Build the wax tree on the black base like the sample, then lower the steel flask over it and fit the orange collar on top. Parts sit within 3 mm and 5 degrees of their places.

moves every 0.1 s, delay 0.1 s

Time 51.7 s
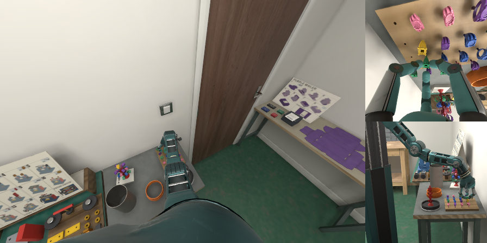C547 R468707370469594488484483403019t500484652i514508653m482510652e495630298 E520547

R500498500
R500497500
R500495500
R500492500
R500487499
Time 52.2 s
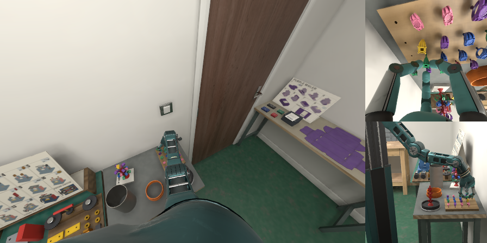C547 R468705370468594489484483403019t500484652i514508653m482510652e496631297 E520547

R500483499500501501500
R501485497498505503500
R503488495496509505500
R505491491494514507500
R506491490493518508500
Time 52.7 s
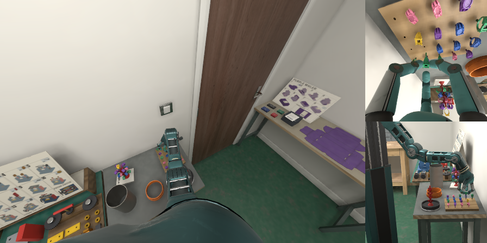C547 R469698368462592489477479405019t500484652i514508653m482510652e497634294 E520547

R507491488491522510500
R508490487490526512500
R509490486489529513500
R510488487489531512500
R511488487489532512500
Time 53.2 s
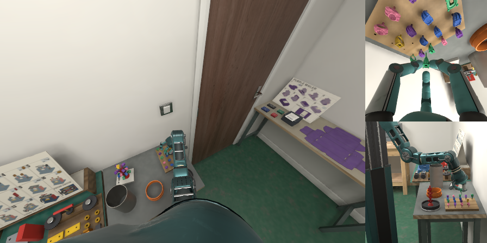C547 R472693362441581496446457428019t500484652i514508653m482510652e502639287 E520547

R512488486490532512500
R513488486490532512500
R512488486490532511500
R513488485490532511500
R513489484490533511500
